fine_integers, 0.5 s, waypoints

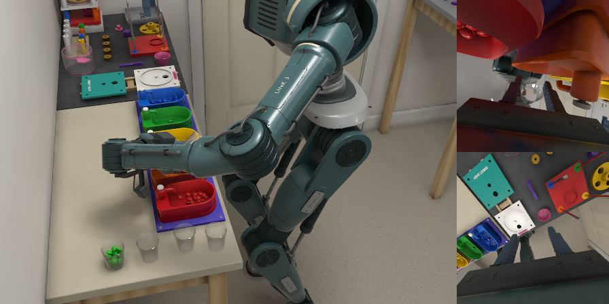R 355 -378 209, 0 0 -100, -30 -95 0, 60. L 332 157 75, -78 -45 -44, 50 -86 0, 44. Base. Camera 456 1056 801, -18 -76 -63, -97 23 0
35452,-37798,20899,31030,-4751,11,5984,33242,15699,7547,23667,6343,-14777,4373,0,0,0

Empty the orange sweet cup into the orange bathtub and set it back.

35426,-37792,20892,31031,-4750,12,5984,33062,15586,7315,24411,6602,-13933,4121,9,-6,-3
